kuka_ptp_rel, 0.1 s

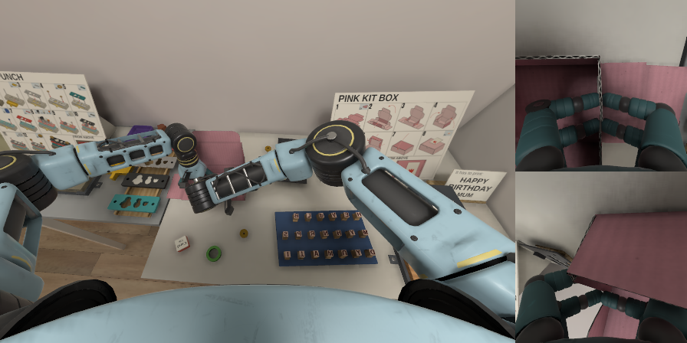R joints 83 -15 -118 81 52 -99 24, 452 39 37, 63 -43 -65, 29 90 -31, 7, tips 19 -10 109, 19 14 108, -19 7 105, -19 -5 109. L joints 74 48 -96 97 83 -79 -42, 440 213 -5, -14 0 -99, 3 100 0, 0, tips 19 7 108, 19 -7 108, -19 -7 107, -19 7 107. Torso joints 678. Base. Head 0 56. Camera 123 2 566, 56 0 -83, 0 -100 0

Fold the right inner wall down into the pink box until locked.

R: PTP_REL {A1 -0.11, A2 0.09, A3 0.10, A4 -0.14, A5 0.06, A6 0.21, A7 -0.04}
R: GRIP(0.0)
